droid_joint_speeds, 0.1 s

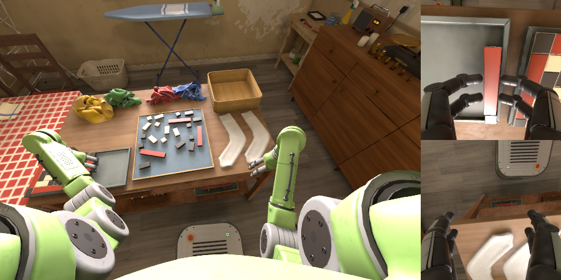R joints 18 -37 61 92 67 -155 -41, 359 -285 72, 0 0 -100, 0 100 0, 126, tips 18 -74 147, 18 74 147, -18 74 147, -18 -74 147. L joints 45 23 19 61 133 130 3, 445 560 27, 0 0 -100, -9 100 0, 27, tips 18 23 130, 18 -21 130, -18 -21 131, -18 22 131. Torso joints 692. Base. Camera 103 -4 745, 55 -4 -84, -8 -100 0

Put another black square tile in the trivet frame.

[0.00, 0.00, 0.00, 0.00, 0.00, 0.00, 0.00, 0.00, 0.000, 0.000, 0.000, 0.000, 0.000, 0.000, 0.000, 0.000, 0.000, 0.000, 0.000, 0.000, 0.00, 0.00, 0.00, 0.00, 0.00, 0.00, 0.00, 0.77, 0.000, 0.000, 0.000, 0.000, 0.000, 0.000, 0.000, 0.000, 0.000, 0.000, 0.000, 0.000, 0.000, 0.000, 0.000, 0.00]
